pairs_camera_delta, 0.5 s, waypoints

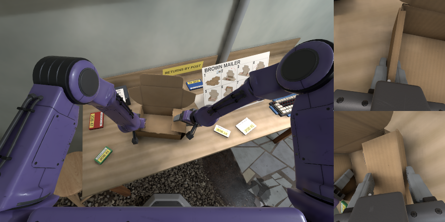R 77 53 760, -41 17 89, 87 35 34, 63. L -151 66 822, 4 8 100, 99 9 -5, 14. Base. Head 0 55. Camera 1497, 0 -58 -82

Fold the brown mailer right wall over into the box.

R: position x=-14 y=-5 z=+6 rotation rx=+3.2 ry=+8.2 rz=-3.3 grip=-3 | L: position x=+1 y=+1 z=+4 rotation rx=+1.1 ry=+0.3 rz=+0.3 grip=-2 | base forward=+0 left=+0 turn_left=+0.0
